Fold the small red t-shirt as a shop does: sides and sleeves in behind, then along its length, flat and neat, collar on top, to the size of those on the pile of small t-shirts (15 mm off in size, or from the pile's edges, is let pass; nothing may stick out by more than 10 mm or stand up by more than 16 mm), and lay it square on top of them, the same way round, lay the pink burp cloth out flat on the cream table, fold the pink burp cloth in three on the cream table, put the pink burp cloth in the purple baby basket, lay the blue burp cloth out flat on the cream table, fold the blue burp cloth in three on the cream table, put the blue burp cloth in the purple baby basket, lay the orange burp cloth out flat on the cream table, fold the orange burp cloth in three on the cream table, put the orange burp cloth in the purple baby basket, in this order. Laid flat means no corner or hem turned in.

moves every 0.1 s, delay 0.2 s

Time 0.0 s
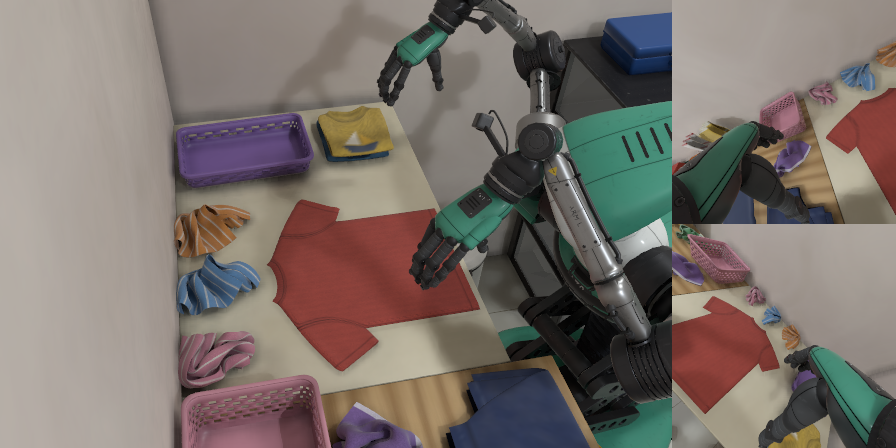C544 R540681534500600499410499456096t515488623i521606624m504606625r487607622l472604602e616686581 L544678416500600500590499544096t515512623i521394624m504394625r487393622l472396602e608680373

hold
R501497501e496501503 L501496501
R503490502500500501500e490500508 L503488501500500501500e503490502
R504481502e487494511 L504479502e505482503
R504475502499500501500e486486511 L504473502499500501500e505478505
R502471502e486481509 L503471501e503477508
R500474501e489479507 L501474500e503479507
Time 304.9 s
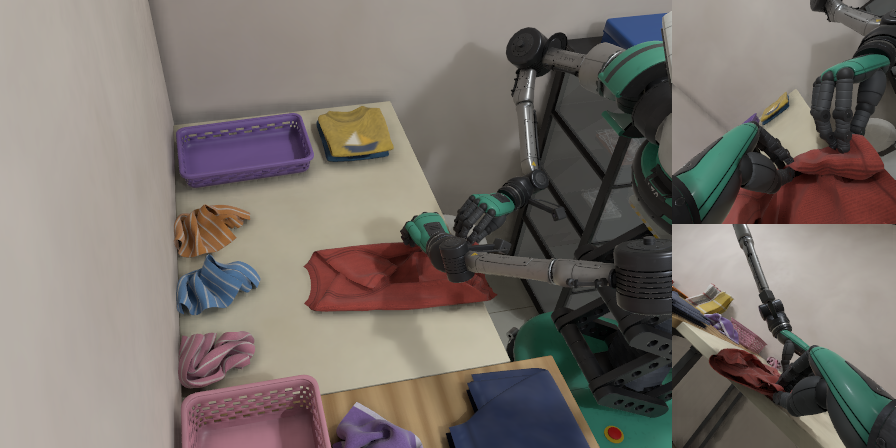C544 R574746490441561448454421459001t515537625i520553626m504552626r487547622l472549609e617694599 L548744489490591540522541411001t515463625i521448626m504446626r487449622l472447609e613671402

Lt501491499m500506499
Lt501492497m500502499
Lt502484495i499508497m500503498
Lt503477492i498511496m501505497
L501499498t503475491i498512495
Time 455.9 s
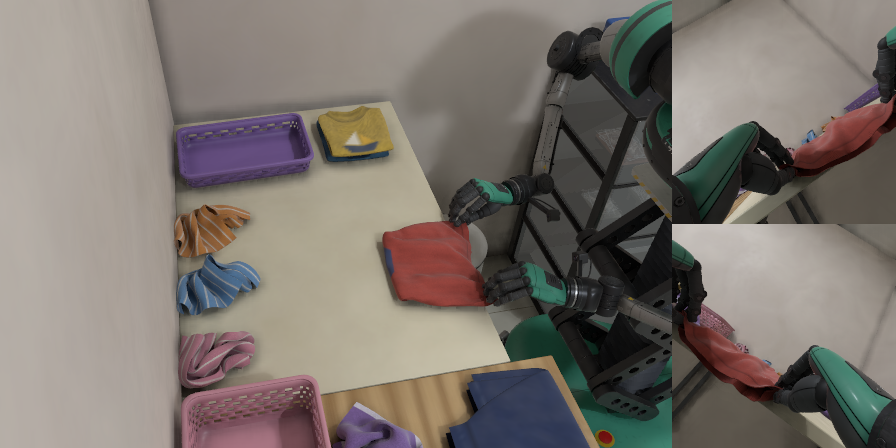C544 R571748508424553462453415477000t514538626i520552626m503551627r487547622l472549609e642695598 L579748459415553504553585497001t515462624i521447626m504446625r488450622l472450609e690721398

Lt500493499m500505499
Lt501489497i499507498m500503499
Lt503478492i498513495m500506497
Lt504468485i498518492m501508495
R500499500 L500499500t504467485i498519492m501509495
R498494499 L498494499
R496488499 L496488499
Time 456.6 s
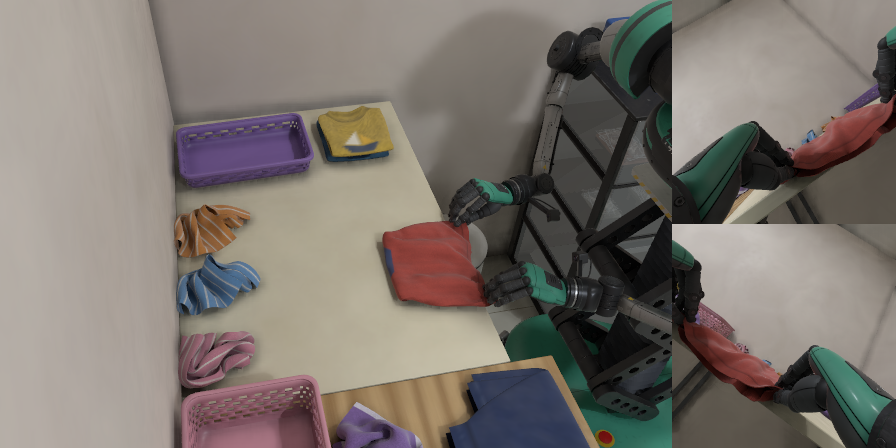C544 R571748508424553462453415477000t514538626i520552626m503551627r487547622l472549609e642695598 L579748459415553504553585497000t514461625i520449626m504449626r488453622l473451609e690721398

R494485499 L495485499
R493484499 L494484499
R492482498500500499500 L493483498501500498500
R491482498501500497500 L491482498501500496500
R488480498501500495500 L490480498501500495500
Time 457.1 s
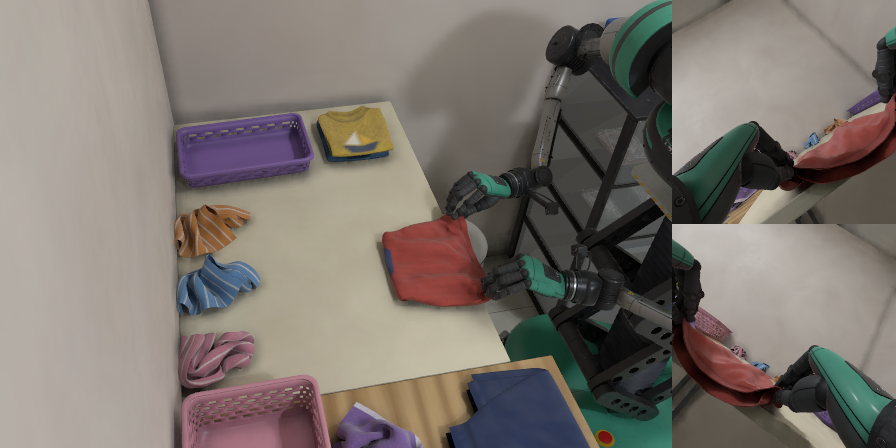C544 R568742508424553462452415476000t514538626i520552626m503551627r487547622l472549609e641693600 L576741459416553504553585497000t514461625i520449626m504449626r488453622l473451609e690721397

R487479498501500494500 L488479497501500495500
R486479497501500494500 L486478497501500494500
R485479497501500493500 L485478497502500494500
R484478497501500493500 L484479497502500493500
R484479497502500492500 L484480497501500492500
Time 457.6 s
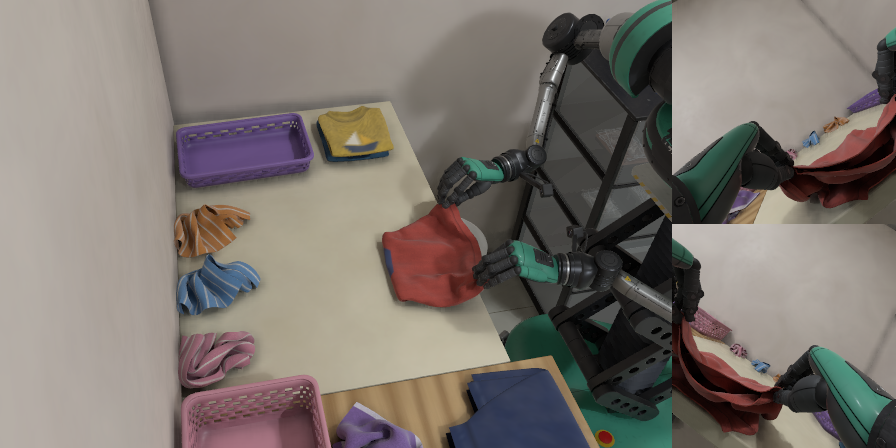C544 R562732506430561463445421475000t514538626i520552626m503551627r487547622l472549609e639687602 L570731457421561506562579499000t514461625i520449626m504449626r488453622l473451609e688721398

R484481497502500490500 L485480497502500491500
R484481498502500489500 L485482497502500489500
R485483498502501489500 L486483497502501489500e468491490
R486484499502501489500 L486485497502501489500
R487486499502500489500 L487487496502500490500
